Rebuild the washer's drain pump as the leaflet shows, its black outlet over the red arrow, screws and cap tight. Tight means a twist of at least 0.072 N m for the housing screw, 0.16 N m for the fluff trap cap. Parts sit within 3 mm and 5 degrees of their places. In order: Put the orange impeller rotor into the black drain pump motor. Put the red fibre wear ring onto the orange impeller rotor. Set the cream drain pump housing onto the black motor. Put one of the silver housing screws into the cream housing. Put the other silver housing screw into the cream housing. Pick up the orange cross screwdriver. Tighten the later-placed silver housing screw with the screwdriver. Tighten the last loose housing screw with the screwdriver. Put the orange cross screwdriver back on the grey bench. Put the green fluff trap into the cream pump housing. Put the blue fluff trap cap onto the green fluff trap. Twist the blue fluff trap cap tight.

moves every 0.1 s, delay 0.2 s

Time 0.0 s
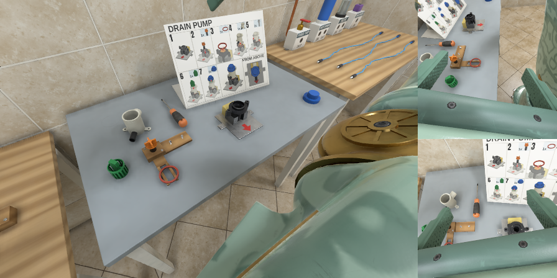C550 R514525368450564558574497567110e604525326 L444539261566544561552533421110e389563176 E453549

hold
B500498500
B500494498
R501500500 B500487496
B501480495
L502499501 B501474494
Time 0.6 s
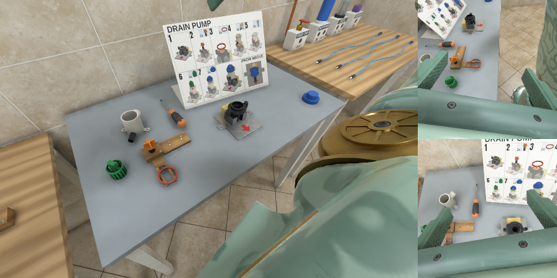C550 R514524368450564558574497567110e605525326 L444539261566544561552533421110e390563176 E453549

B500469492
B500463491
B501458490
R501500501 B501454488
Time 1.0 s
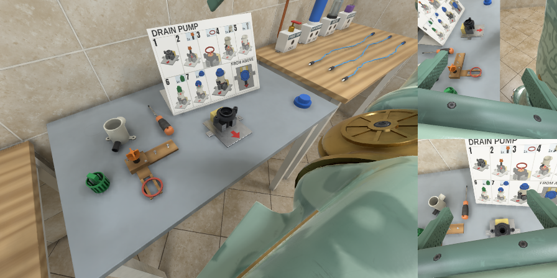C550 R514524368450564558574497567110e605525326 L444539261566544561552533421110e390563176 E453549

B501451487
B501447487
B501444486
B500443485
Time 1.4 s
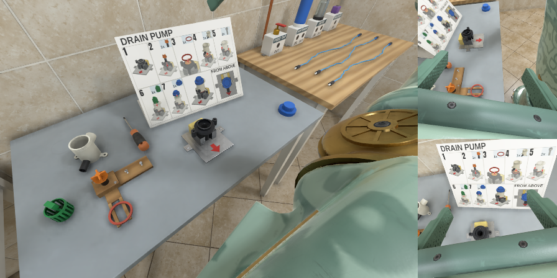C550 R514524368450564558574497567110e602525324 L444539261566544561552533421110e388563173 E453549

B500442485
B501442485
B501442485
B501443486
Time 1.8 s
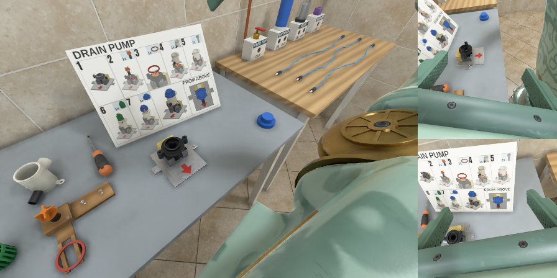C550 R514525368450564558574497567110e602525324 L444539261566544561552533421110e387563173 E453549

B501445486
B501448487
B500451488
B500455489
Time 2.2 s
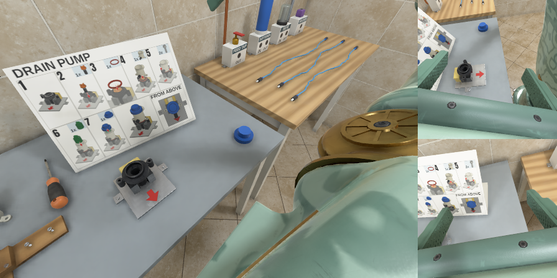C550 R514525368449564558574497567110e602525324 L444539261566544561552533421110e388563173 E453549

B501460489
B501465491
B501470492
B500475494
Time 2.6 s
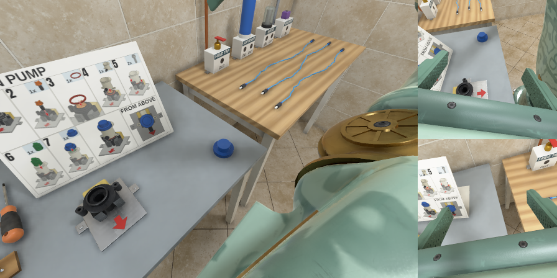C550 R514525368449564558574497567110e604525326 L444539261565544561552532421110e389563176 E453549

B500482495
B500488497
hold
hold
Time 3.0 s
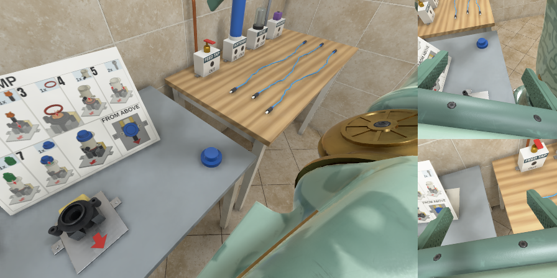C550 R514525368449564558574497567110e604525325 L444539261565544561552533421110e389563176 E453549

hold
hold
hold
hold
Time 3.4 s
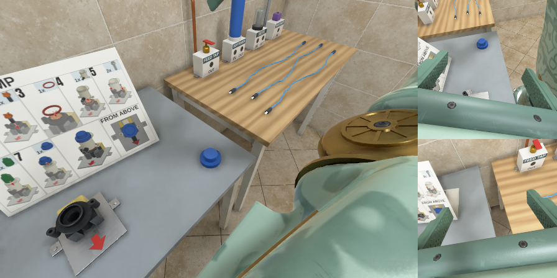C550 R514525368450564558574497567110e604525326 L444539261566544561552533421110e389563176 E453549

hold
hold
E513497
E539492
E573486
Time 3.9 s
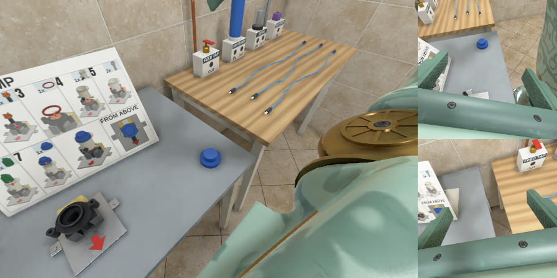C550 R516525368450564559575497566110e605525325 L445539262566544561551533420110e389563177 E454549

E604480
E625476
E633474
E627475
